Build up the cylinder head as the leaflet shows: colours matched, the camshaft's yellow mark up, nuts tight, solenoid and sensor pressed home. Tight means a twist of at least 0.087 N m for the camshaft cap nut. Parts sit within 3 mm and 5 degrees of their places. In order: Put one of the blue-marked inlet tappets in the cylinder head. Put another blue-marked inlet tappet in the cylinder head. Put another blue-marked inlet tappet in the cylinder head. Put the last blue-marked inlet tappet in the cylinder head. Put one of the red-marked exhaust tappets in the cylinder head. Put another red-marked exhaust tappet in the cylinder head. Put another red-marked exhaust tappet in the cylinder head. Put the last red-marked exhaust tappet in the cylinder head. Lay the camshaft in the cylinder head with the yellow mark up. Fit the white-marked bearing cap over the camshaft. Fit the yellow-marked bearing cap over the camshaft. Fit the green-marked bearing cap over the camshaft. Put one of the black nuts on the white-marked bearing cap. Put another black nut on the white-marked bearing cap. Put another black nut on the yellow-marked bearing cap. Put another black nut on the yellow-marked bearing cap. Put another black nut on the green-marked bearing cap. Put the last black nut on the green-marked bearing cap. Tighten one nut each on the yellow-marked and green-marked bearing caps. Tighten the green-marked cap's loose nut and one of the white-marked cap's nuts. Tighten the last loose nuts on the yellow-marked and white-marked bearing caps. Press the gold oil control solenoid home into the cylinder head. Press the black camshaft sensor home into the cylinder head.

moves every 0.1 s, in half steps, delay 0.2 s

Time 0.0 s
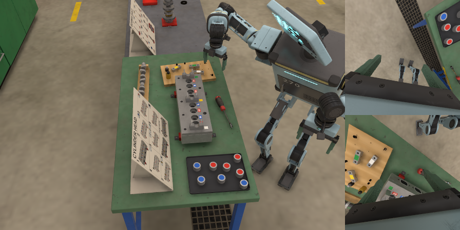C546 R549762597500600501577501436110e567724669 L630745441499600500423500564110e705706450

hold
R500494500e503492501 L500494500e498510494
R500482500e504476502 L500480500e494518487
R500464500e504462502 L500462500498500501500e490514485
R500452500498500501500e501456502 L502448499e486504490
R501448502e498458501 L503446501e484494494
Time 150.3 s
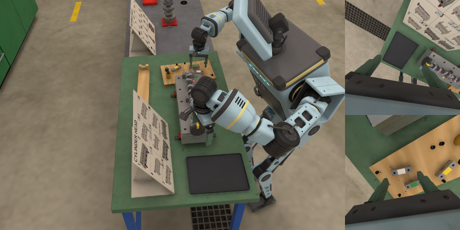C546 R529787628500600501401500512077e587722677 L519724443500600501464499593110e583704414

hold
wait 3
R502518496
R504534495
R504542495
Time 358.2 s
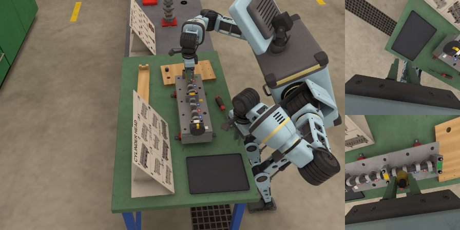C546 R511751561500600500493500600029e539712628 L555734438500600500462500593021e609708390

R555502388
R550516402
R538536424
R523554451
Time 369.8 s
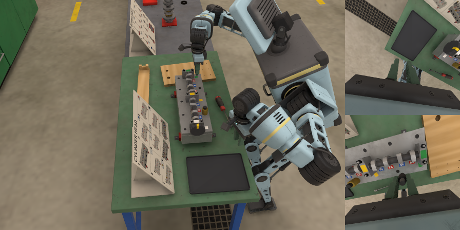C546 R524756574499600501494499600021e548714645 L555734438500600501462499593021e609708390

R502546496
R502528499
R500512500
R500504500
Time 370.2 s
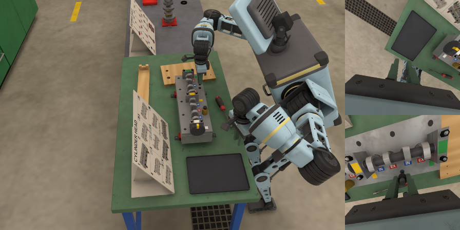C546 R527769570500600501494499600021e546720644 L555734438500600500462499593021e609708390

R500502500
hold
hold
R500500500
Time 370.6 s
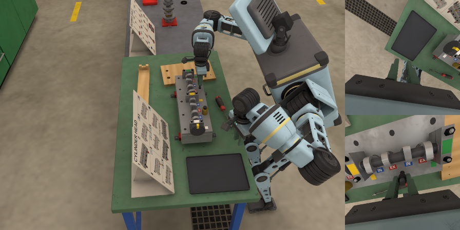C546 R527770570500600500494500600021e546721644 L555734438500600500462499593021e609708390

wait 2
R500508500
R500514500502498499500
R500514500
R499510498
R500510500
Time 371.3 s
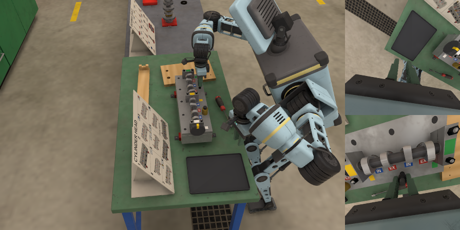C546 R527772570500600501493499600021e546722644 L555734438500600500462499593021e609708390

R500510500
R500512500e501498502
R500514500
R500516500
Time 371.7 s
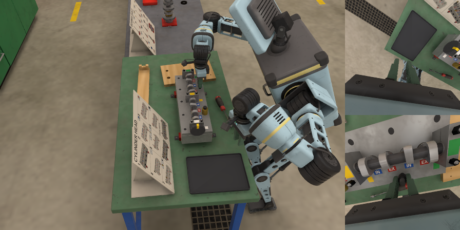C546 R527775570500600501493499600021e546723643 L555734438500600500462499593021e609708390

R501518502
R500516500
R500518500
R500522500
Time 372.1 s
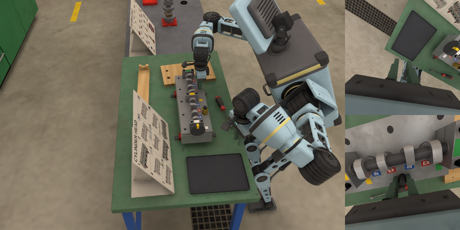C546 R527777570500600501493499600021e546724644 L555734438500600500462499593021e609708390

R501524502
hold
hold
hold
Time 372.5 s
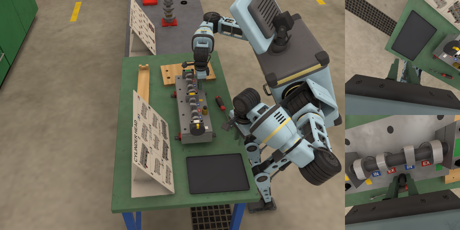C546 R527777570499600501493499600021e546724643 L555734438500600501462499593021e609708390

R501516502
R501508502
R501502502
R500496500
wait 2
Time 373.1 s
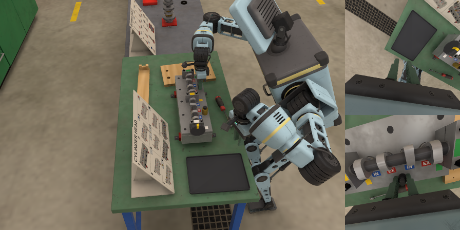C546 R527777570500600501493499600021e546724644 L555734438500600501462499593021e609708390

R500496500500500500515
hold
hold
hold
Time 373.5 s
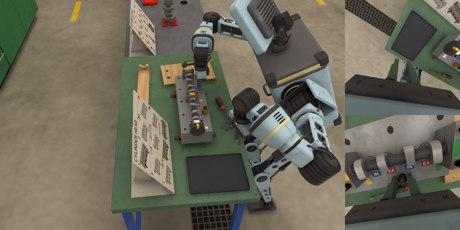C546 R527777570499600501493499600035e546724644 L555734438500600500462499593021e609708390

R500496500
R500482500
R500462500
R501434502
R502412506
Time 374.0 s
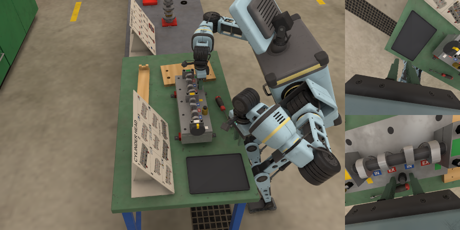C546 R527775570500600501493499600036e546723644 L555734438500600500462499593021e609708390

R508408526
R516416552e534456540
R524432583
R531442604
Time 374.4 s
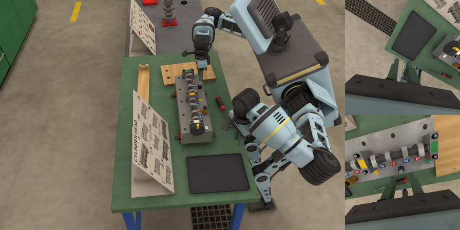C546 R528758572499600501493499600036e548716645 L555734438500600501462499593021e609708390

R535448614
R535452614
R531456604
R528460592
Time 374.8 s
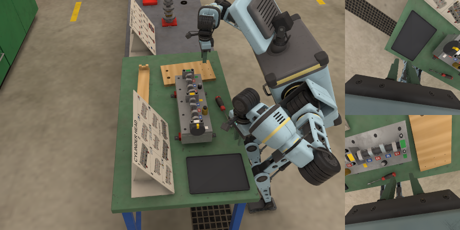C546 R534745593499600501493499600036e563711660 L555734438500600501462499593021e609708390

R523468574
R517476558
R512484540
R507490524
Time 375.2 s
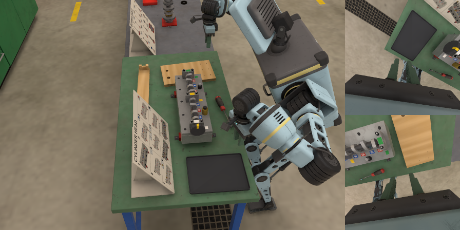C546 R540737611499600500493499600036e579712671 L555734438500600501462499593021e609708390

R502496511
hold
hold
hold
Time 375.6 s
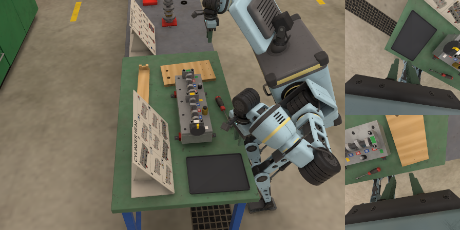C546 R542734618500600501493499600036e583713673 L555734438500600501462499593021e609708390

hold
hold
hold
hold
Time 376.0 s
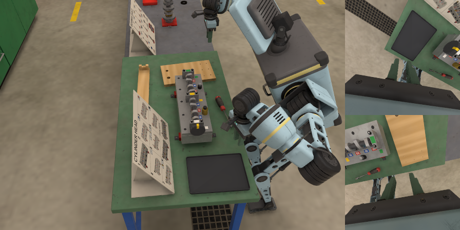C546 R542734618500600501493499600036e583713673 L555734438500600500462499593021e609708390

hold
hold
hold
hold
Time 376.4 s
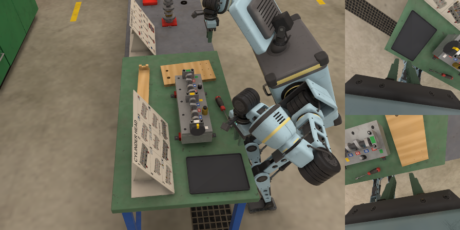C546 R542734618500600501493499600036e583713673 L555734438500600500462499593021e609708390

done
